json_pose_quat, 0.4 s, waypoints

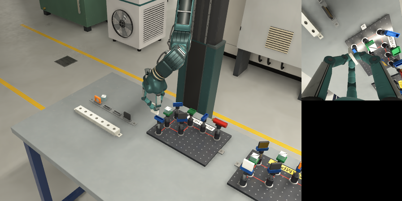R 507 161 1003, -4 0 -100, -49 87 2, 6, tips 0 -9 151, 13 8 153, -8 4 152. Base. Camera 1305 788 1768, -63 -51 -59, -64 77 2
{"arm": {"position": [0.507, 0.161, 1.003], "rotation": [0.020, 0.252, -0.968, -0.003], "gripper": 0.006, "thumb": [0.000, -0.009, 0.151], "index": [0.013, 0.008, 0.153], "middle": [-0.008, 0.004, 0.152]}, "base": [0.000, 0.000, 0.000]}

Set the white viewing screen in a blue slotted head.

{"arm": {"position": [0.506, 0.185, 0.994], "rotation": [0.021, 0.247, -0.969, -0.007], "gripper": 0.000, "thumb": [0.000, -0.006, 0.150], "index": [0.006, 0.003, 0.150], "middle": [-0.003, 0.001, 0.149]}}
